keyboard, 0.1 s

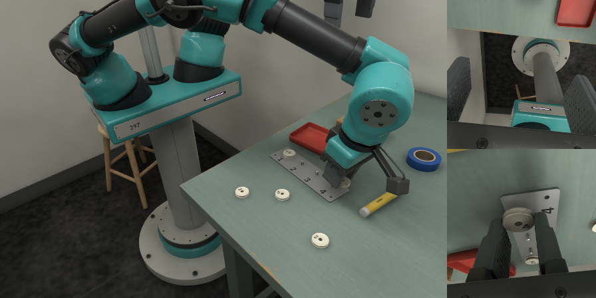R 187 419 469, -15 96 22, -83 0 -55, 27. L 262 197 742, 0 100 0, -83 0 -55, 94. Camera 1258, -5 58 81, 100 9 0

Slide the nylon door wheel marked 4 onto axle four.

R> a3 f1 w4 x27
